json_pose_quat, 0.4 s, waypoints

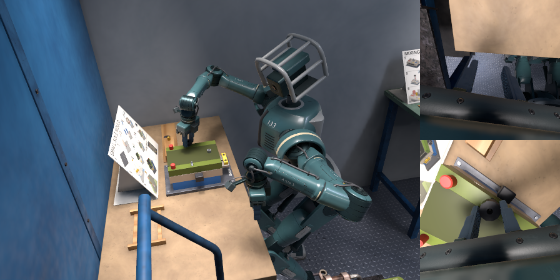R 470 -89 950, 11 -9 -99, -63 -78 0, 35. L 255 416 984, 0 0 -100, -8 -100 0, 42. Base. Camera 405 1221 1818, -2 -83 -55, -99 8 -8
{"right": {"position": [0.470, -0.089, 0.950], "rotation": [0.024, 0.941, -0.332, 0.068], "gripper": 0.035}, "left": {"position": [0.255, 0.416, 0.984], "rotation": [0.002, 0.999, -0.040, -0.002], "gripper": 0.042}, "base": [0.000, 0.000, 0.000]}

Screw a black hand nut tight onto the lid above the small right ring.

{"right": {"position": [0.471, -0.088, 0.949], "rotation": [0.038, 0.842, -0.534, 0.061], "gripper": 0.050}}
